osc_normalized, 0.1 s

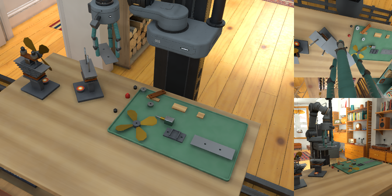R 402 -123 240, 0 1 -100, -78 62 1, 73. Base. Camera 1233 449 899, -67 -32 -67, -45 89 3

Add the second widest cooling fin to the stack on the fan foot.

[0.002, -0.146, 0.007, 0.005, -0.009, -0.042, -0.08, 0.000, 0.000, 0.000]
